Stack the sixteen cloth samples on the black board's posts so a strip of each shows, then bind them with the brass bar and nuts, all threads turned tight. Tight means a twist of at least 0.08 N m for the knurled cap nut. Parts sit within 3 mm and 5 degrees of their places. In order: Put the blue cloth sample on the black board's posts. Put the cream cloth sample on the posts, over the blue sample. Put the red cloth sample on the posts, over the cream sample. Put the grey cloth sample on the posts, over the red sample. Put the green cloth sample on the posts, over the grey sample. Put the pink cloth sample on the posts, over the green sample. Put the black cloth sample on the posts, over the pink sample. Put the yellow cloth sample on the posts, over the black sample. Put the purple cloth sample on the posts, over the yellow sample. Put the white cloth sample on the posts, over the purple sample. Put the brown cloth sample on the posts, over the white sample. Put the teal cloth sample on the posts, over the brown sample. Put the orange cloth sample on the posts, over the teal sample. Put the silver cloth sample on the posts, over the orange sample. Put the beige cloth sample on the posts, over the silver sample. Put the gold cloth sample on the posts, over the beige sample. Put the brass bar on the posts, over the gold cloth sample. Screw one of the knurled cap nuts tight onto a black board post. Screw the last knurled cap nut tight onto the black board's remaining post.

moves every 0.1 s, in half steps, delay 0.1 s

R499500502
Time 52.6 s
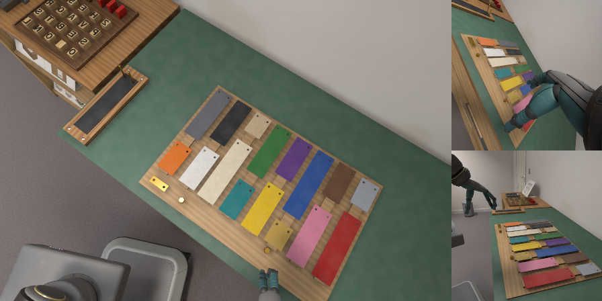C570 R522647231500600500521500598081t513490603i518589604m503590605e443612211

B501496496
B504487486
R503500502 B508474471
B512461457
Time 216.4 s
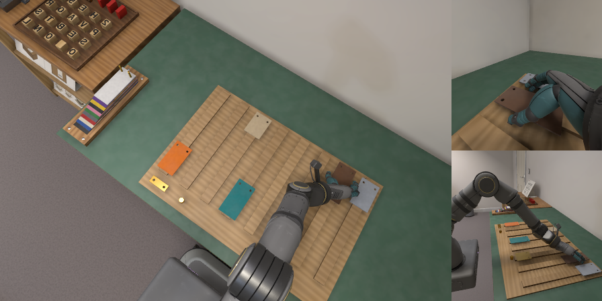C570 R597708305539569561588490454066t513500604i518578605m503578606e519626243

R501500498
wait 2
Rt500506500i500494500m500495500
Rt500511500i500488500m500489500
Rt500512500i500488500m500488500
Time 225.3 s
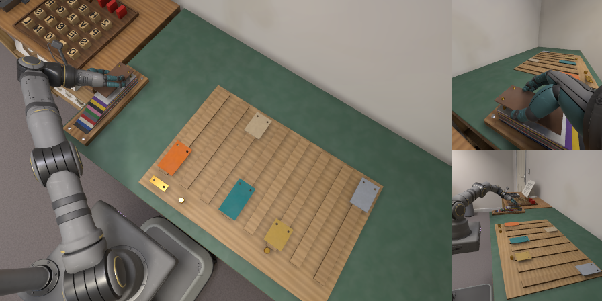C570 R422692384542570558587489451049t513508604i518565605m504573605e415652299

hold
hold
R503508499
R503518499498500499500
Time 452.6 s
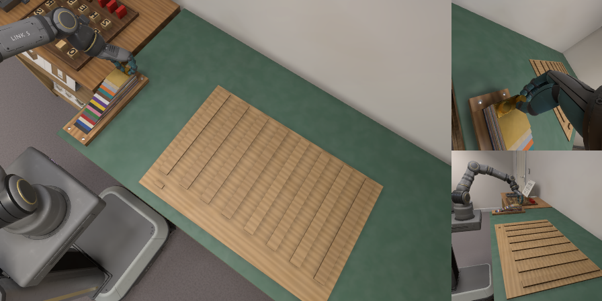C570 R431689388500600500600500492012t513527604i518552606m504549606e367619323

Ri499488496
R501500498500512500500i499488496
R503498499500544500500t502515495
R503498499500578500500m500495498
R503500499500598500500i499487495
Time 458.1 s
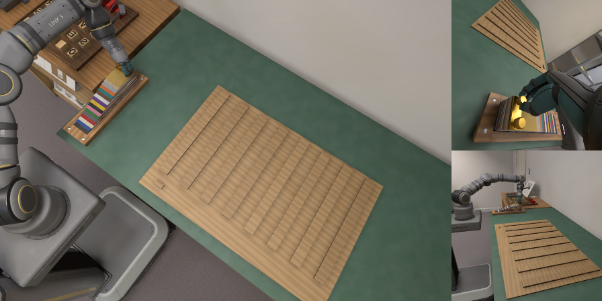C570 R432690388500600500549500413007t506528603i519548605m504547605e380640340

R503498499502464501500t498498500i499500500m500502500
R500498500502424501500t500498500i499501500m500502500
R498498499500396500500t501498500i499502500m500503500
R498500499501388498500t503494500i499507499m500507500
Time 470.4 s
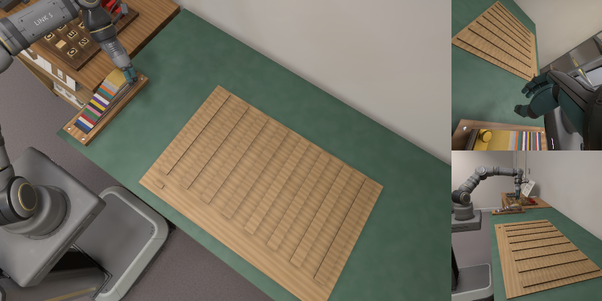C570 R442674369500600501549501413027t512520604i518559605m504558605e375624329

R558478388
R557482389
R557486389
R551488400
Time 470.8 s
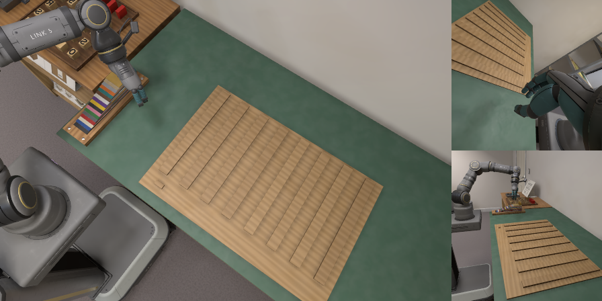C570 R452670349500600501549501413027t512520604i518559605m504558605e376616321

R543492416
R531494442
hold
R506498490
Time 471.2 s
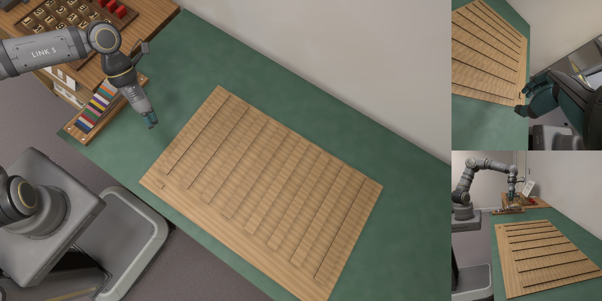C570 R458668335500600500549501413027t512520604i518559605m504558605e377612316

R501500498
hold
hold
hold
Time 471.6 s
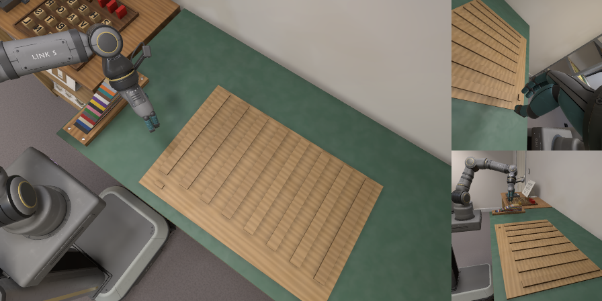C570 R459668335500600500549500413027t512520604i518559605m504558605e377612316

hold
hold
R502500501
hold
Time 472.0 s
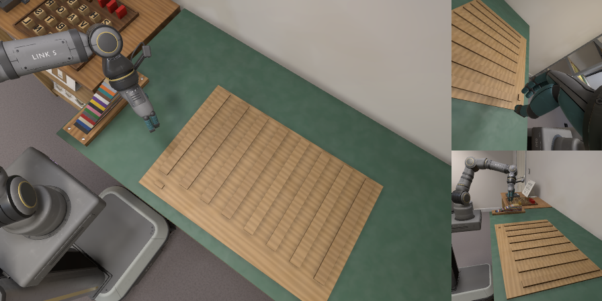C570 R459668335500600500549500413027t512520604i518559605m504558605e377612316

hold
hold
hold
hold
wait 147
done
